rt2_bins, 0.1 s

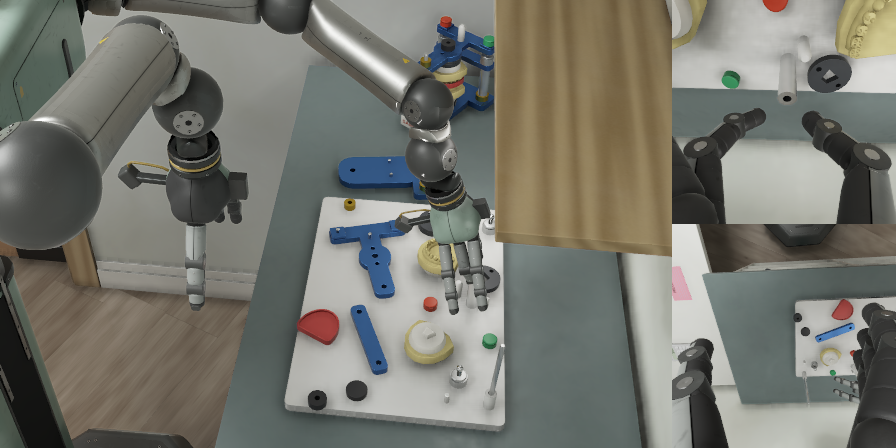R 351 -136 378, 0 0 -100, 0 100 0, 126, tips 0 -75 145, 23 74 147, 0 74 147, -23 74 147. L 716 123 117, 37 -4 -93, 10 100 0, 32, tips 0 26 145, 23 -103 129, 0 -24 146, -23 -103 129. Base. Camera 585 -939 1223, -6 72 -70, 100 9 0

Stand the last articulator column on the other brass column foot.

0 128 128 128 128 128 128 0 128 128 128 128 128 128 128 128 128 128 128 128 128 128 128 128 128 128 190 128 128 128 128 128 128 128 128 128 128 128 128 128 128 128
